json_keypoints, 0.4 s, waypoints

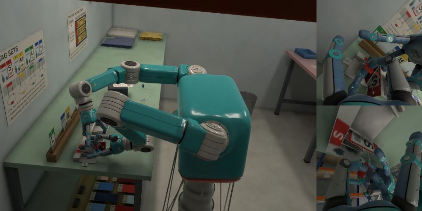R 463 45 85, -37 26 -89, -91 7 40, 14, tips 0 -14 111, 97 0 108, 0 14 111, -91 0 113. L 471 80 72, 98 1 -20, 20 -4 98, 0, tips 0 7 109, 76 0 122, 0 -7 110, -75 0 122. Base. Camera 224 1045 788, 0 -89 -46, -100 -4 8
{"right": {"points": [507.7, 13.5, 191.8, 478.5, 43.9, 78.1, 447.2, 46.2, 92.0], "thumb": [0.0, -13.8, 110.9], "index": [96.5, 0.0, 108.3], "middle": [0.0, 13.9, 111.2], "ring": [-90.9, 0.0, 113.1]}, "left": {"points": [353.3, 78.1, 96.4, 472.9, 79.2, 82.3, 468.8, 80.0, 62.4], "thumb": [0.0, 6.6, 109.3], "index": [75.8, 0.0, 121.6], "middle": [0.0, -7.2, 109.6], "ring": [-74.8, 0.0, 121.6]}, "base": [0.0, 0.0, 0.000]}

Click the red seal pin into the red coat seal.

{"right": {"points": [505.9, 17.8, 184.7, 476.7, 47.8, 70.9, 445.8, 50.2, 84.5], "thumb": [0.0, -13.7, 110.9], "index": [96.6, 0.0, 108.5], "middle": [0.0, 13.7, 111.4], "ring": [-94.5, 0.0, 109.8]}, "left": {"points": [353.2, 78.1, 96.3, 472.8, 79.2, 82.1, 468.8, 80.0, 62.5], "thumb": [0.0, -6.6, 97.1], "index": [75.4, 0.0, 121.8], "middle": [0.0, 14.9, 88.1], "ring": [-74.9, 0.0, 121.5]}, "base": [0.2, 0.0, 0.000]}
